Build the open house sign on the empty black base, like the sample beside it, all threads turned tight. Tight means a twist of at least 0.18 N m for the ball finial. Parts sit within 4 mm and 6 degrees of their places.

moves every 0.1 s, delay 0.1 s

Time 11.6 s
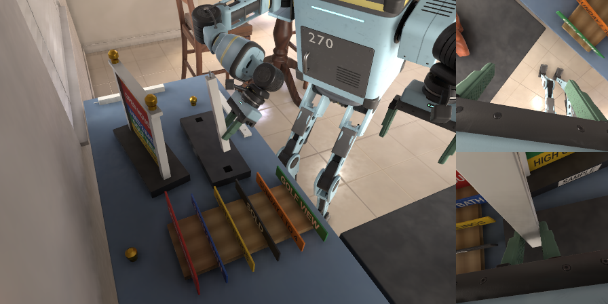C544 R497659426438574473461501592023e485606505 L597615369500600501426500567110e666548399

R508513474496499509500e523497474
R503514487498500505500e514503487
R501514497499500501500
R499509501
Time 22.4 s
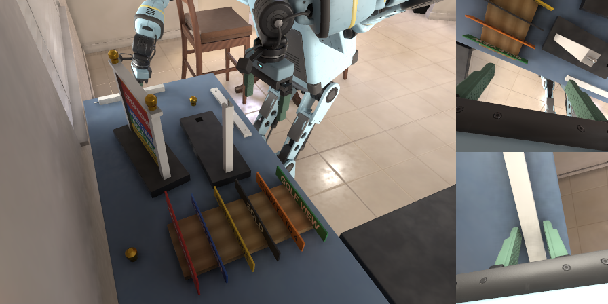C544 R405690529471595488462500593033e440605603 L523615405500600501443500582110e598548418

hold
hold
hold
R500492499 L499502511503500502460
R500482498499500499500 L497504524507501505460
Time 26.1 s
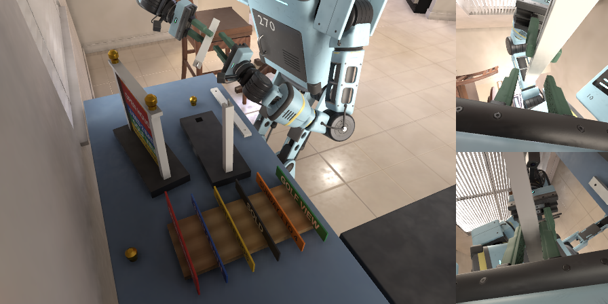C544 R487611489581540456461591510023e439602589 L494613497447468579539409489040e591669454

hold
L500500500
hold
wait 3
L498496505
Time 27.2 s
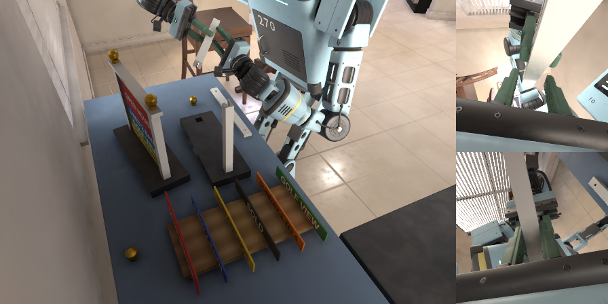C544 R487611489581540456461591510023e439601589 L491610502447467578540409489040e587669454

L493496509
L497498504
hold
L500500500
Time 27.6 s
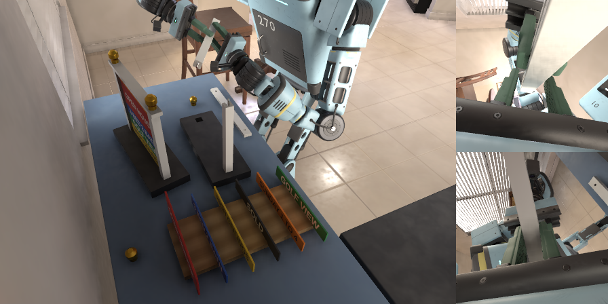C544 R487611489581540456461591510023e439602589 L489608505447467578539409489040e583669454

L500500500500500500460
hold
hold
hold
hold
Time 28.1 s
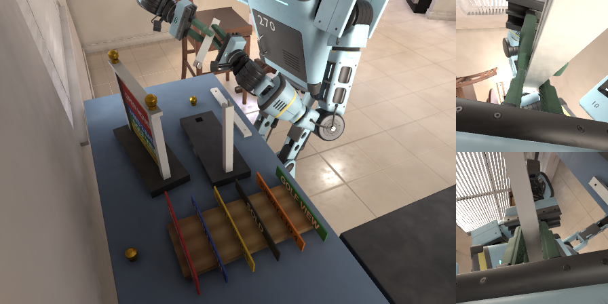C544 R487611489581540456461591510023e439602589 L489609505447468578539409489024e583669454

hold
R500500501500500500521
hold
hold
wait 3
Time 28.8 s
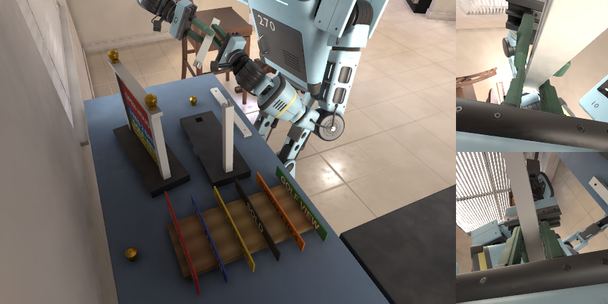C544 R487611489581540456461591511036e439601589 L489608505447467578539409489024e583669454

hold
hold
R497499501
R493497503
R487494507
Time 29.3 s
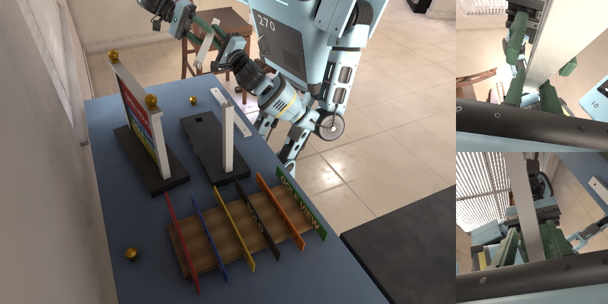C544 R487610490581540456461591510044e439601589 L489609505447467578539409489024e583669454

R480490510
R479490511e499493510
R485493508e499494507
R491496505e500498504
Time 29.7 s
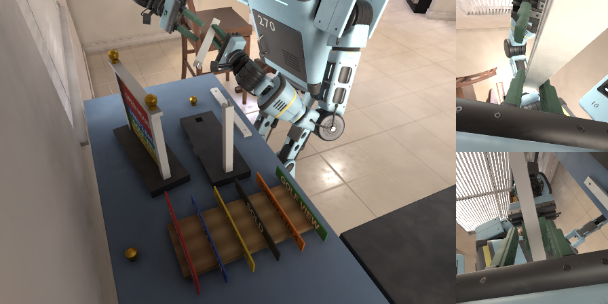C544 R479607494581540456461591510044e438600593 L489609505447467578539409489024e583669454

Re500499501
hold
hold
R500499500
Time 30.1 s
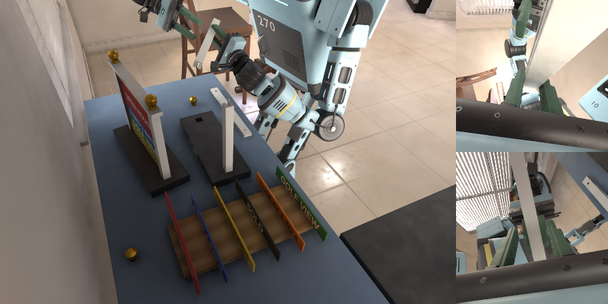C544 R477606495581540456461591510044e438599594 L489609505447467578539409489024e583669454

hold
L500501500
L498505499497498499500
L496511497495495499500
L493517495492491498500
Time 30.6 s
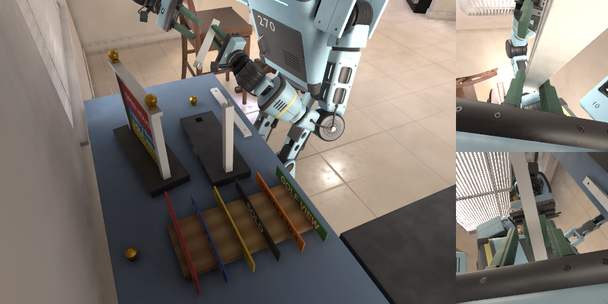C544 R477606495581540456461591510044e438599594 L489610505446469578539408491024e583669453

L492521493489489496500
L493520493487489496500
L494519493486489496500
L494517493487489497500
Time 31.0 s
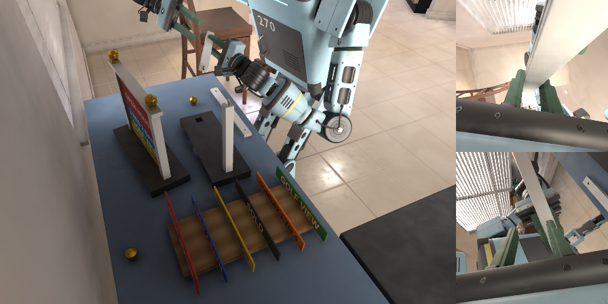C544 R477606495581540456461591510044e438599594 L485618503433483573535407511024e588667448

L494517493487490496500
L495516493486490496500
L495516493486490496500
L495517493486490495500
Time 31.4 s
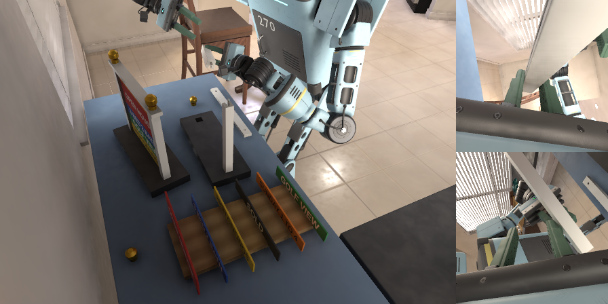C544 R477606495581540456461591510044e438599594 L482626499422501562526410535024e589666446

L495517493486491495500
L495517493485491494500
L495516492485492494500
L496515492486492494500
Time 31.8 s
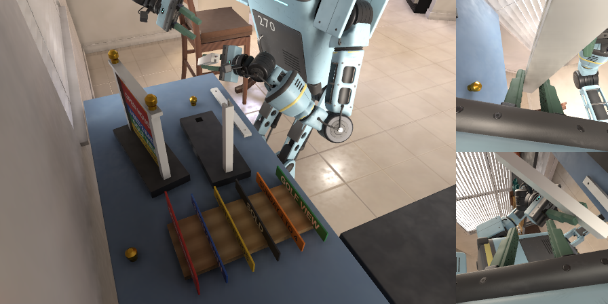C544 R477606495581540456461591510044e438599594 L480633496414519548513418556024e588667449

L496516492486492494500
L496516492485492494500
L497515492485493493500
L497515492486494492500
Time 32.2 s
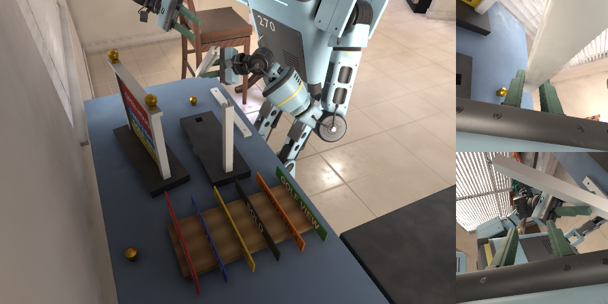C544 R477606495581540456461591510044e438599594 L478640493412535531498432574024e584668452

L497515492486494492500
L497514492485493492500
L497513492485494491500
L498513493486495491500
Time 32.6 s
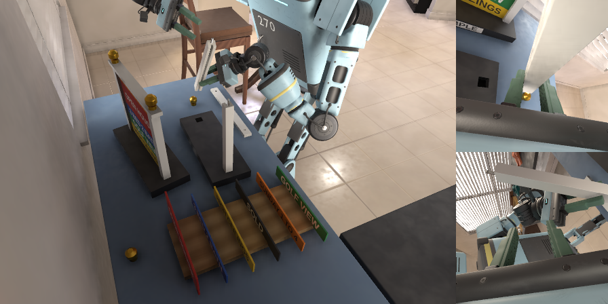C544 R477606495581540456461591510044e438599594 L477647489414550512483451586024e577668453

L498514492487495491500
L498514492487495490500
L498513492487495489500e480492499
L499513492486495489500
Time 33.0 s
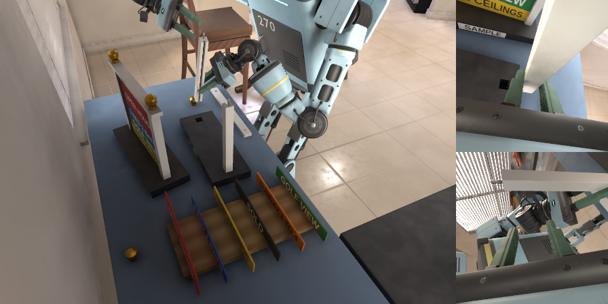C544 R477606495581540456461591510044e438599594 L475653485422562493471473592024e569666454

L499513492487495490500
L499516494490496492500
L500518496493497495500
L500517498496499498500
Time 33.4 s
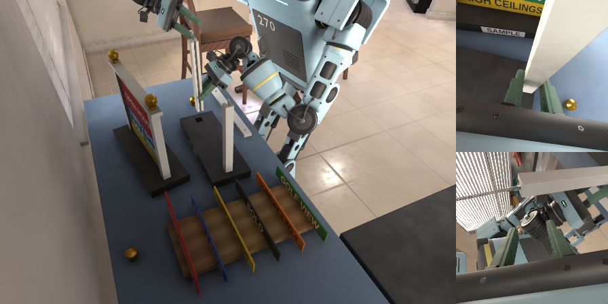C544 R477606495581540456461591510044e438599594 L475659482433570475462496592024e562663454

L500514499499500499500
hold
L501502500
R500500500
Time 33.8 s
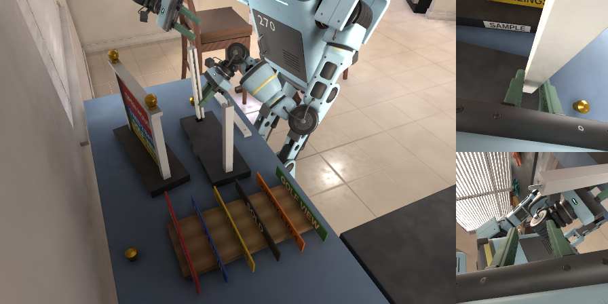C544 R477606495581540456461591510044e438599594 L475665481435571472461500592024e564664455

hold
hold
L499500500500500501500
L499501499
L499502498499501502500
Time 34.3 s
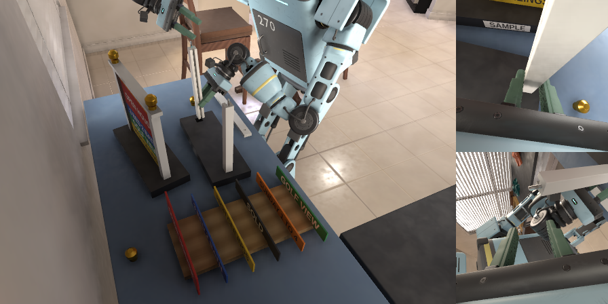C544 R477606495581540456461591510044e438599594 L475665481435571472461500592024e564664455

L498503498499501503500
L499506498499500503500
L500507499
L500506500
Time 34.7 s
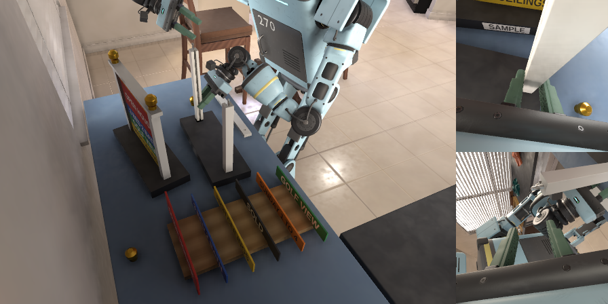C544 R477606495581540456461591510044e438599594 L474667480432568472461499592024e567665454

L500504500
L500503500
hold
hold
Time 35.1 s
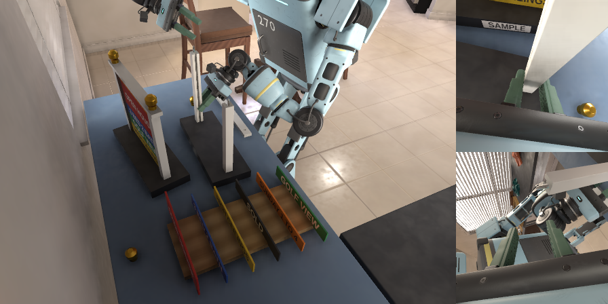C544 R477606495581540456461591510044e438599594 L474669480432568472461499592024e568665454

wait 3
L501499500
hold
hold
L501502500
L501505500
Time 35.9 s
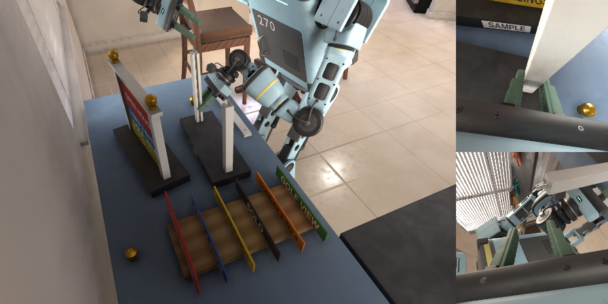C544 R477606495581540456461591510044e438599594 L474669480432567472461499592024e568665454

L501509500e502500497
L501511500
L501509500500500499500
L501506500
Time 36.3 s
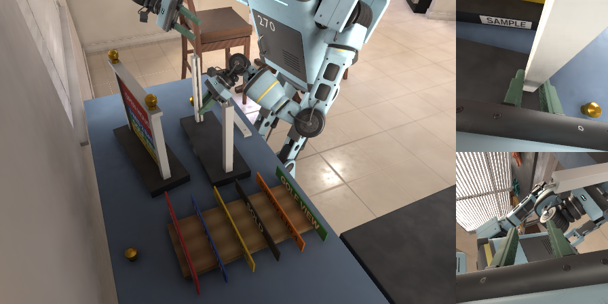C544 R477606495581540456461591510044e438599594 L474673480431567472461499592024e569665453

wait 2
L501501500
hold
L501501500500500499520
hold
